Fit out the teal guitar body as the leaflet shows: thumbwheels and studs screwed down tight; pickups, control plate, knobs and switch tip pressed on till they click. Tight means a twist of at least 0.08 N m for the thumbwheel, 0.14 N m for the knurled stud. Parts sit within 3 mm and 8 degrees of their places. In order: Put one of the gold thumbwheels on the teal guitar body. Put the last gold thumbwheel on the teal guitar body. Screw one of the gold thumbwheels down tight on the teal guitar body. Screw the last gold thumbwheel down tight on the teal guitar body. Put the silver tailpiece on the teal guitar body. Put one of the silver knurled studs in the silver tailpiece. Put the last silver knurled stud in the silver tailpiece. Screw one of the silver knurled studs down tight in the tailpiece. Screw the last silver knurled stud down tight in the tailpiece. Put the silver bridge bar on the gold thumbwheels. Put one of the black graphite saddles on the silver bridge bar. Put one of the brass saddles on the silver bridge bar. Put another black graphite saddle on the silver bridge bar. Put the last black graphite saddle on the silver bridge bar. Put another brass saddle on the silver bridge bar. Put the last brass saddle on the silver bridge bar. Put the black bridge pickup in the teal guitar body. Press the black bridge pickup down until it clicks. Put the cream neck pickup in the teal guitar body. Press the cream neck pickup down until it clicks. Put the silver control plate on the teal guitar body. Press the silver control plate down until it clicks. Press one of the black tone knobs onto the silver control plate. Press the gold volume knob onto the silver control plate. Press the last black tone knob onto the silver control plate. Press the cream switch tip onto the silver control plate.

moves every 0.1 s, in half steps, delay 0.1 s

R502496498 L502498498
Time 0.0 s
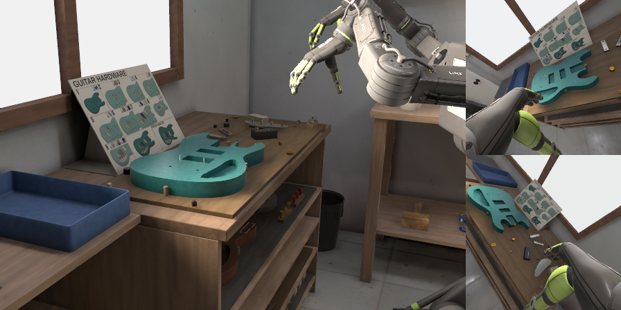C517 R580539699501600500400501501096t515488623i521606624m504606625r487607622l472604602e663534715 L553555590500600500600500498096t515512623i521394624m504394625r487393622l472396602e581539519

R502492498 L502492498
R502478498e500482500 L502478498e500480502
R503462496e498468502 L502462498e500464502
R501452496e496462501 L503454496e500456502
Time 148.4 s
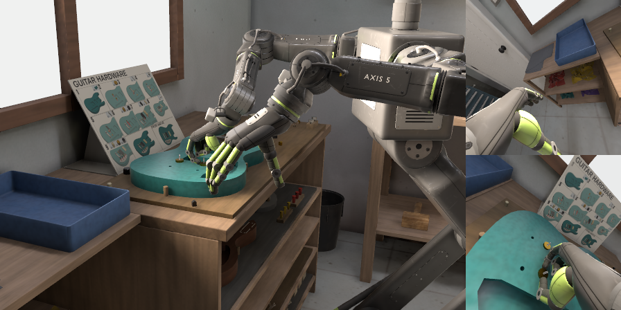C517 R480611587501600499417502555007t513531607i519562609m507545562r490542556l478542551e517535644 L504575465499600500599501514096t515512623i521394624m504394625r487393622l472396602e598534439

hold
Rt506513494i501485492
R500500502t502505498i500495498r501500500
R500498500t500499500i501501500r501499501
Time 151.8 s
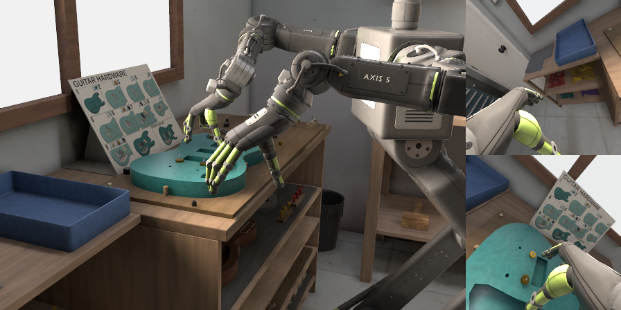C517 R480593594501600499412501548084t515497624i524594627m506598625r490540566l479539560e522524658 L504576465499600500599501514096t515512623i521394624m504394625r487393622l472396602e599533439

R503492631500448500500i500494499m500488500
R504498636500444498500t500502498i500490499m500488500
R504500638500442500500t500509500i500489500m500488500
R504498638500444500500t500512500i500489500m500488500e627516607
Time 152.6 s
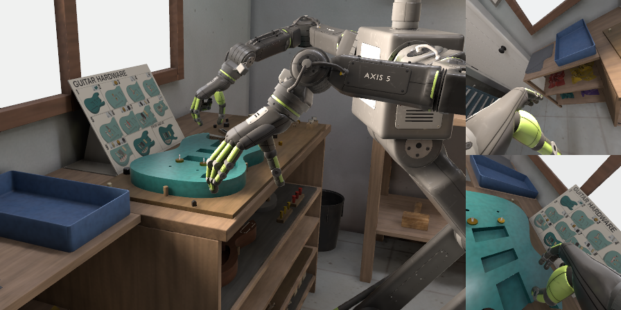C517 R481592648501600499404501473039t515518625i524571625m506572625r490540566l479539560e565528701 L504575466499600500599501514096t515512623i521394624m504394625r487393622l472396602e599533439

R501498601500458500500t501511498i499494499m500492498r500500499l500500499
R503500601500456500500t500504499i499497499m500498499r500500501l501500500
R503500603502454500500t501515497i499492498m500494498r500500498l500500498
R502504605502454502500t499498501i500503501m500504501r500500501l500500501e496522501
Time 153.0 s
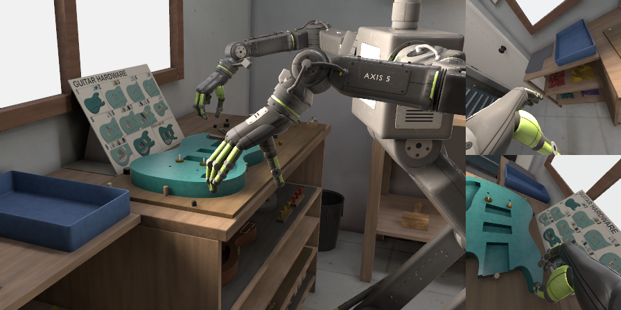C517 R481593671502600500417501445026t516526624i523567625m506567624r490540566l479539559e571531703 L504575466499600500599501514096t515512623i521394624m504394625r487393622l472396602e599533439

R502518605500452502500m500503501e478526495
R505536603500454500500
R500544575500468500500
R501546540500482500500
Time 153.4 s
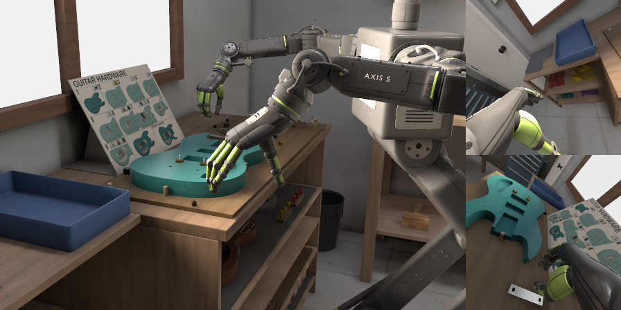C517 R482598693501600500438500421030t515525625i523570626m506569625r490540566l478539560e564537701 L504575466499600500599501514096t515512623i521394624m504394625r487393622l472396602e599534439

R502536516502492500500
R501522506
R500508500
hold
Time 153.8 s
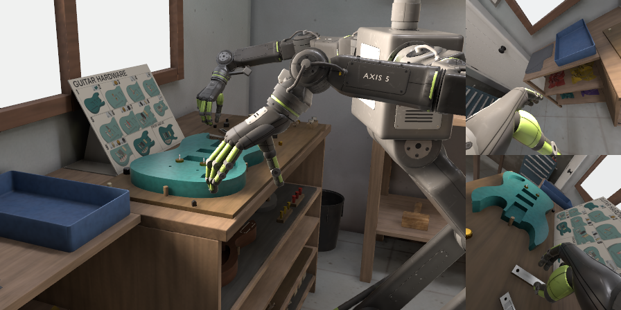C517 R482605697501600500443501418031t515524625i523570626m506570625r490540566l478539560e561539700 L504575466499600500599501514096t515512623i521394624m504394625r487393622l472396602e599534439

hold
R502498500
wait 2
R502498498
R503498496
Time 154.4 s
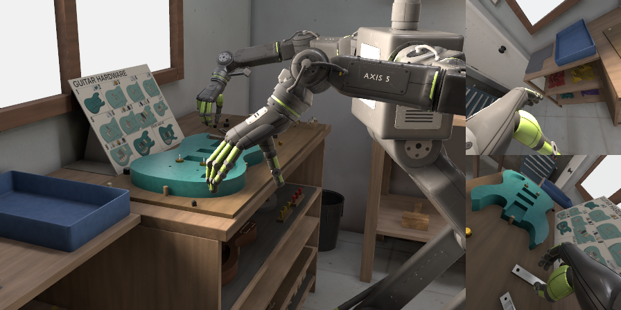C517 R482605696501600500443501418031t515524625i523570626m506570625r490540566l478539560e562539700 L504575466499600500599501514096t515512623i521394624m504394625r487393622l472396602e599534439

hold
hold
hold
R500512500
R500528500
